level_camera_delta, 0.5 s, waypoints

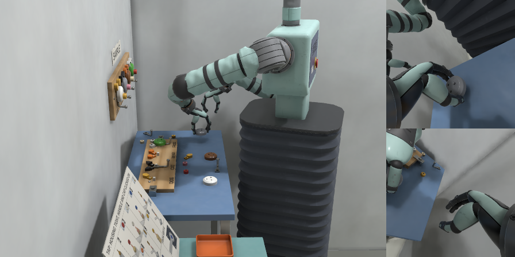R 75 704 2000, 0 100 0, -94 0 33, 31, tips 12 17 104, 20 61 105, 5 61 105. L 26 746 1856, -2 100 0, -89 -1 -46, 45, tips 13 -11 104, 20 -69 105, 5 -68 105. Base. Camera 1639, 0 37 93, 100 1 0

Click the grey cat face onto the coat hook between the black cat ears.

R500500499500500500500t500499500i500500500m500500500 L436473394501450499485t501479496i499510499m500510498 B500500500
